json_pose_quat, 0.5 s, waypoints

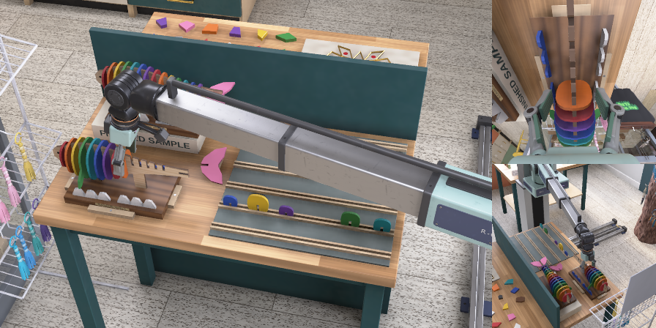R 1075 -235 104, 15 1 -99, -1 100 1, 73. Base. Camera 412 955 1384, 20 -68 -70, -97 -25 -4
{"arm": {"position": [1.075, -0.235, 0.104], "rotation": [0.077, -0.007, 0.997, 0.004], "gripper": 0.073}, "base": [0.000, 0.000, 0.000]}

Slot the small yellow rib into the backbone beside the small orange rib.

{"arm": {"position": [1.031, -0.234, 0.160], "rotation": [0.059, -0.162, 0.985, 0.011], "gripper": 0.065}}
